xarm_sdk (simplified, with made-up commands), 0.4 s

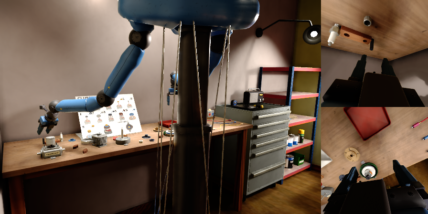R 636 -142 215, 0 0 -100, 0 -100 0, 94. L 407 775 90, 46 45 -76, -64 77 7, 42. Base. Camera -1098 384 464, 96 -23 -15, -23 -97 1
right.set_servo_cartesian([635.5, -141.8, 214.6, 180.0, 0.0, 0.0])
right.set_gripper_position(850)
left.set_servo_cartesian([406.8, 775.0, 90.1, 174.9, 40.1, -143.5])
left.set_gripper_position(381)
base.move(0.0, 0.0, 0.0)

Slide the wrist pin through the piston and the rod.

left.set_servo_cartesian([431.6, 787.0, 76.8, 179.5, 44.5, -130.0])
